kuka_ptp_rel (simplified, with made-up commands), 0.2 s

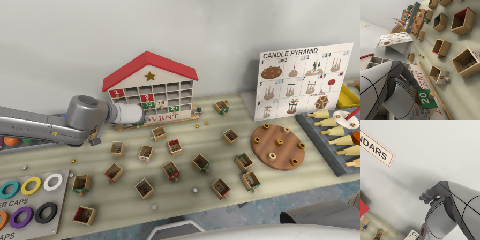R joints 84 76 -32 91 -98 103 -149, 579 -325 581, 0 0 -100, 100 0 0, 104, tips 9 -10 133, 25 112 135, 7 113 135, -11 113 131. L joints 77 57 -112 119 -2 -21 41, 565 76 106, 52 -2 -85, 4 100 0, 25, tips 14 -21 134, 16 -77 135, 7 -48 68, -11 -47 60. Torso joints 748. Base. Camera 129 -14 658, 59 -11 -80, -18 -98 0

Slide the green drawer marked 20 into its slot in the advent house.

R: PTP_REL {A1 -0.01, A2 -0.02, A3 -0.02, A4 -0.05, A5 -0.02, A6 -0.02, A7 -0.03}
L: PTP_REL {A1 -1.38, A2 -0.70, A3 1.29, A4 -0.56, A5 -1.19, A6 -2.34, A7 0.44}
L: GRIP(10.1)
L: SET_thumb({thumb_x -1.0, thumb_y 0.0, thumb_z 0.0})
